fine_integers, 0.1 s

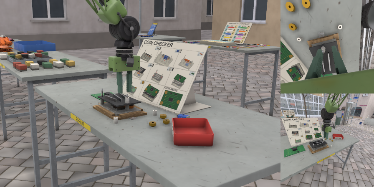R 852 1 948, 0 0 -100, -100 -1 0, 28. Base. Camera 264 -1069 1245, 51 83 -24, 85 -52 0
85193,134,94765,22278,-22105,-25,2777,0,0,0

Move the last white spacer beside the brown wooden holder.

86868,1333,93865,22280,-22124,-41,2777,1,2,0
